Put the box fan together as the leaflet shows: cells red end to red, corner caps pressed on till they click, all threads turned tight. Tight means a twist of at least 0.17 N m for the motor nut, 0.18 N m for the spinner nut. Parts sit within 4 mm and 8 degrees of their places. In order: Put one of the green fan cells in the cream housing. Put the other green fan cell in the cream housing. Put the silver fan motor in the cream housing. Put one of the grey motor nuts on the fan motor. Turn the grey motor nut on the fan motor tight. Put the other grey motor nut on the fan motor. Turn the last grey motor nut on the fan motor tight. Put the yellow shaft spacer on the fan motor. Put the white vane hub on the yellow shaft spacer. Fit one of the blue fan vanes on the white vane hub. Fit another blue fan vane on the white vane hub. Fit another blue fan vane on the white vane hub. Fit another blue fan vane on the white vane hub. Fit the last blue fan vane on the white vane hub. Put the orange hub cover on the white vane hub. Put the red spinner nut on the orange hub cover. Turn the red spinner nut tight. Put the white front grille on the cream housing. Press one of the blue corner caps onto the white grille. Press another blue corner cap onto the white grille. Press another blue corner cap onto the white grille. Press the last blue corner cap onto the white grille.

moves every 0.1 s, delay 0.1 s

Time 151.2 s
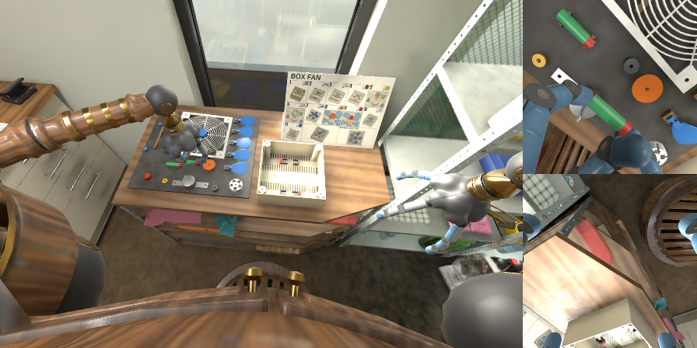C560 R615653305486599510402488483195t500390679i609500679m500609679r391500679e652627208 L437677362499600497508503600096t500642658i540500681m500526614r460500681e353595305 E506560

L564495485498500500500
L564495484e542509542
L564495484498500499500e545509539
L564495484e549510536
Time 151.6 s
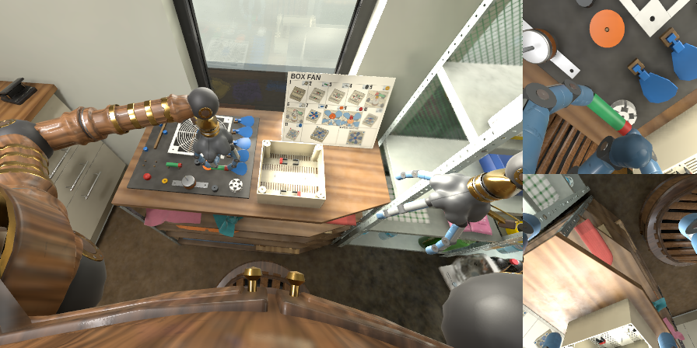C560 R615653305486599510402488483195t500390679i609500679m500609679r391500679e652627207 L466675356498600494508506600096t500642658i540500681m500526614r460500681e369600324 E506560

L563495484499501499500
L562495483499501500500
L563496483498500500500
L563497484
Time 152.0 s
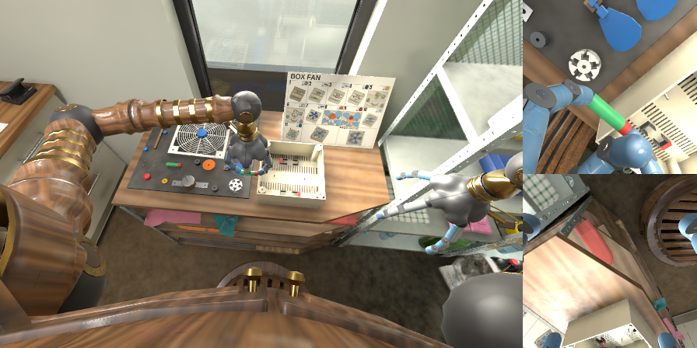C560 R615653305486599510402488483195t500390679i609500679m500609679r391500679e652627207 L495673349498600492509508599096t500642658i540500681m500526614r460500681e393604340 E506560

L561503485499500499500
L556511486e554510512
L541525489e540512505
L525535493500500498500e524516497
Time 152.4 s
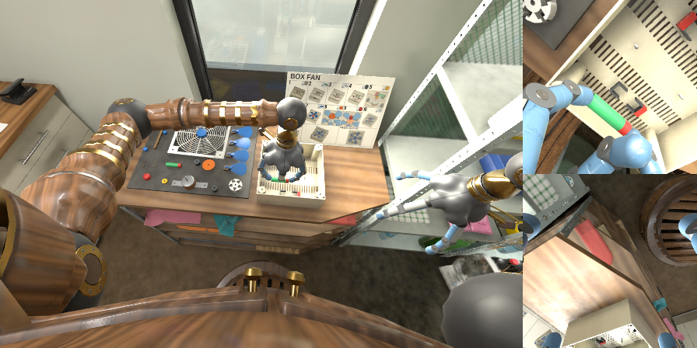C560 R614653305486599510402488483195t500390679i609500679m500609679r391500679e651627207 L522675343498599489508511599096t500642658i540500681m500526614r460500681e419608348 E506560

L510536497
L501530500
L498518500
hold
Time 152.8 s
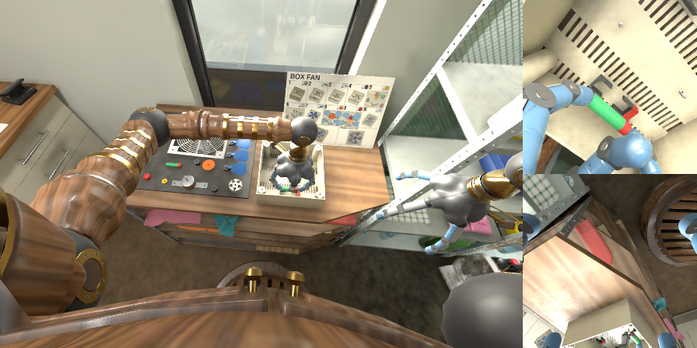C560 R614653305486599510402488483195t500390679i609500679m500609679r391500679e651627207 L530690341498599489508511599096t500642658i540500681m500526614r460500681e426615347 E506560

hold
hold
hold
L499499499
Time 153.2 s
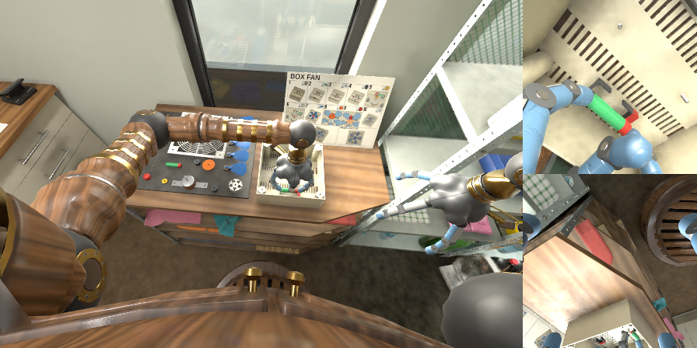C560 R614653305486598510402488483195t500390679i609500679m500609679r391500679e651627207 L529691341499599489508511599096t500642658i540500681m500526614r460500681e426616346 E506560

L498499499
hold
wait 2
L499506500
L499513500
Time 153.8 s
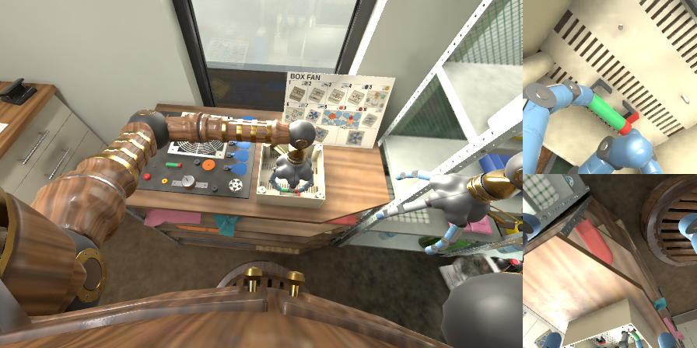C560 R614653305486598510402488483195t500390679i609500679m500609679r391500679e651627207 L529691341499599489508511599096t500642658i540500681m500526614r460500681e426616346 E506560

L499513499
L499510499
hold
L499501499
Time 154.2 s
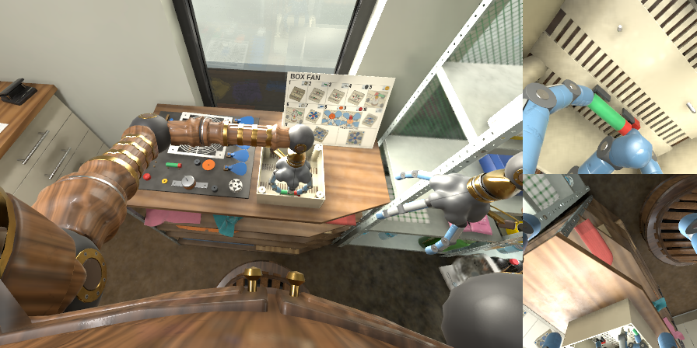C560 R614653305486598510402488483195t500390679i609500679m500609679r391500679e651627207 L529697341499599489508511599096t500642658i540500681m500526614r460500681e426618345 E506560

hold
Lr512500496
Li498500498r502500498
Li503500499r497500499
Li505500499r495500499
Li507500499r493500500
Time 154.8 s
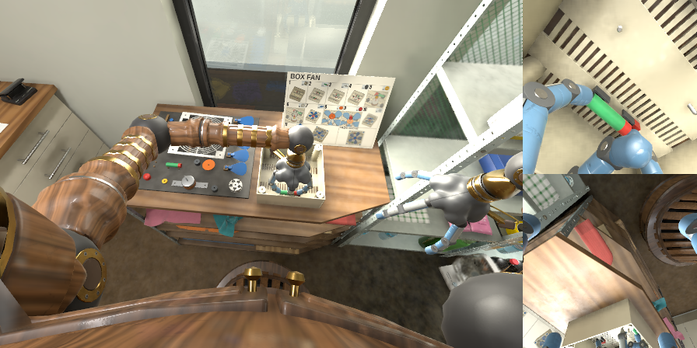C560 R614653305486598510402488483195t500390679i609500679m500609679r391500679e651627207 L529697341500599489508511599096t500642658i541500680m500526614r460500680e426618345 E506560

Li505500500r491500501
Li501500501r491500502
Lr497500502
Li498500501r503500501
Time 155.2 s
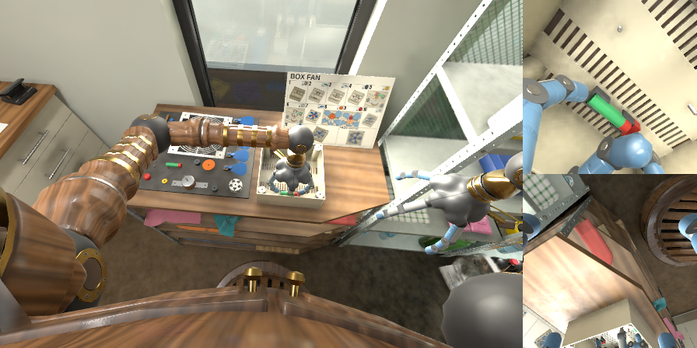C560 R614653305486598510402488483195t500390679i609500679m500609679r391500679e651627207 L529697341499599489508511599096t500642658i547500680m500526614r452500680e426618345 E506560

Li499500499r504500499
Li501500498
Lr500500498
Lr499500498
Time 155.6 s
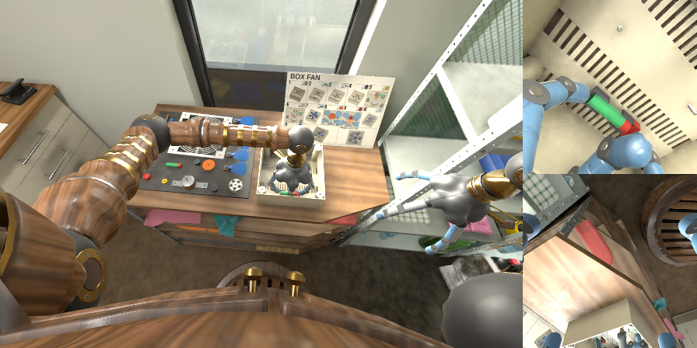C560 R614653305486598510402488483195t500390679i609500679m500609679r391500679e651627207 L529697341499599489508511599096t500642658i545500680m500526614r452500681e426618345 E506560

Li501500500
L499498500r501500498
L499490500r501500499
L499480499r501500500
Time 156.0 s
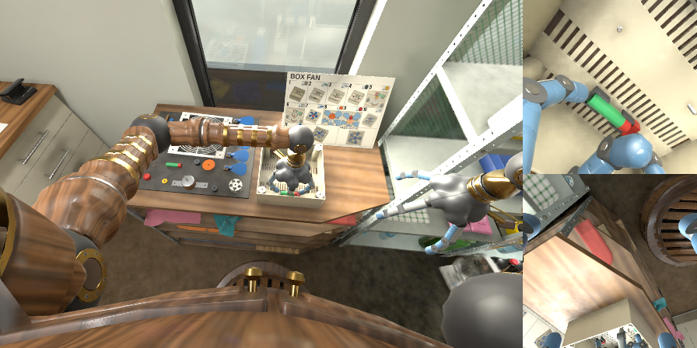C560 R614653305486598510402488483195t500390679i609500679m500609679r391500679e651627207 L529696341499599489508511599096t500642658i547500679m500526614r452500678e426618345 E506560

L499467499
L496457500e498479511
L479458504
L461465509
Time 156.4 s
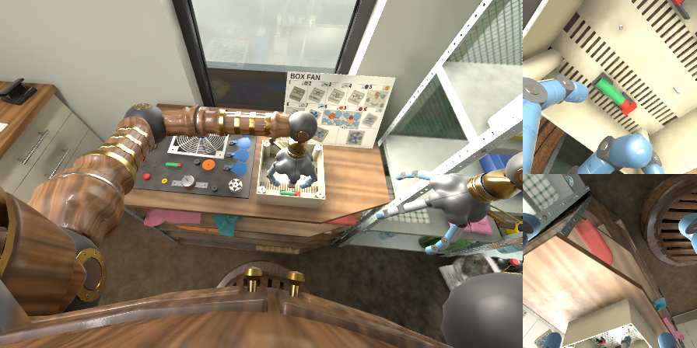C560 R614653305486598510402488483195t500390679i609500679m500609679r391500679e651627207 L528681342500599490508510599096t500642658i547500679m500526614r453500679e425612348 E506560

L446480513501500500500
L438494515
L435500516501501501500
L435501516501501501500e444489477
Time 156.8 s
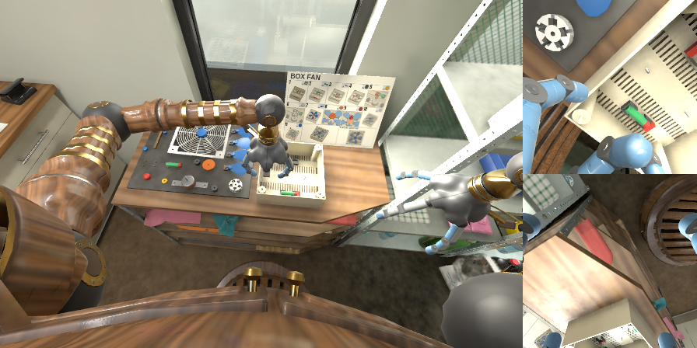C560 R614653305486598510402488483195t500390679i609500679m500609679r391500679e652627207 L504674348500600492509508599096t500642658i547500679m500526614r453500679e403607344 E506560

L436501516501500501500e445487474
L436501516501500501500e448488470
L436501516502500500500e451488467
L435501516
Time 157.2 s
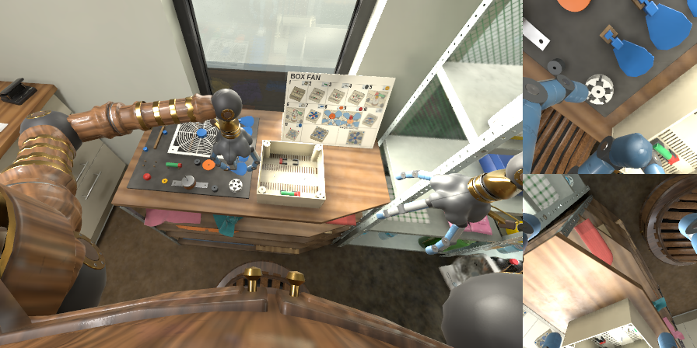C560 R615653305486598510402488483195t500390679i609500679m500609679r391500679e652627207 L475675355500600494509506599096t500642658i547500679m500526614r453500679e379602331 E506560

L435500516502500501500
L436500516
L437501516502499500500
L437501516502499500500
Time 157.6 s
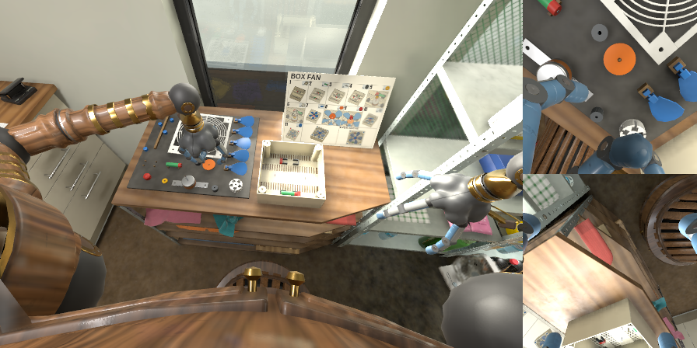C560 R615653305486598510402488483195t500390679i609500679m500609679r391500679e652627207 L447675363500600496509504600096t500642658i547500679m500526614r453500679e359596314 E506560

L436500516502500501500
L437502516
L443508514502500500500e484492474
L451515512
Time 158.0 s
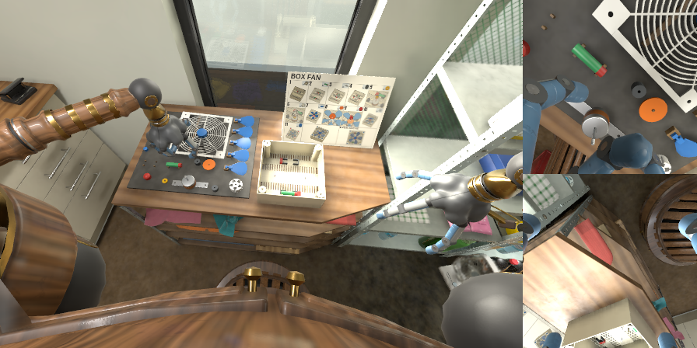C560 R615653305486598510402488483195t500390679i609500679m500609679r391500679e652627208 L419676370500600499509501600096t500642658i547500679m500526614r453500679e348592298 E506560

L469522507
L488525503
L498516500
hold
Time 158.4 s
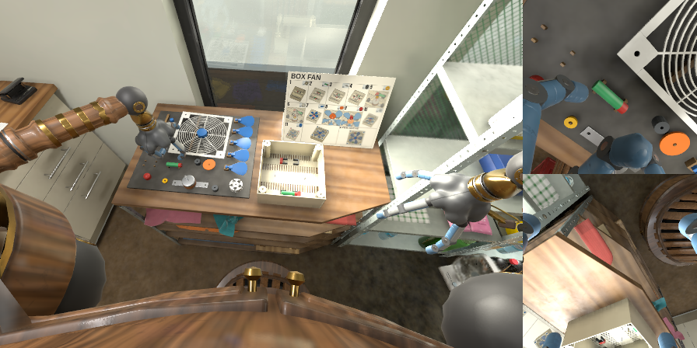C560 R615653305486599510402488483195t500390679i609500679m500609679r391500679e652627208 L407686373501600499509501600096t500642658i547500679m500526614r453500679e346594292 E506560

hold
hold
hold
hold
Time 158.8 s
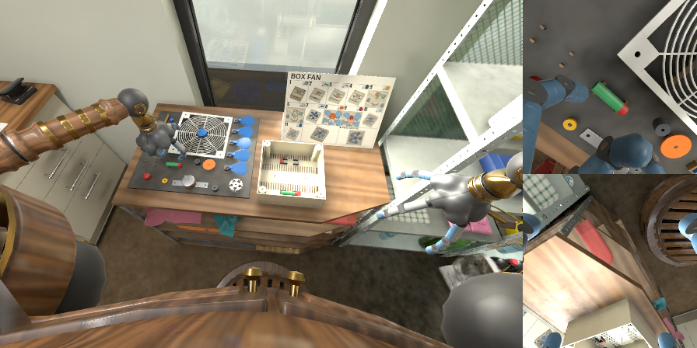C560 R615653305486599510402488483195t500390679i609500679m500609679r391500679e652627208 L407686373500600500509500600096t500642658i547500679m500526614r453500679e346595292 E506560

L501500500
hold
L501499499
hold
hold
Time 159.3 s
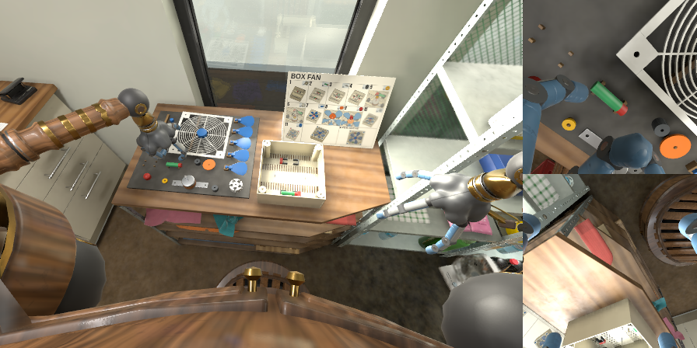C560 R615653305486599510402488483195t500390679i609500679m500609679r391500679e652627208 L408686373500600500509500600096t500642658i547500679m500526614r453500679e346595292 E506560

hold
L500510499
L499520499
L499521499
L500516500501499500500
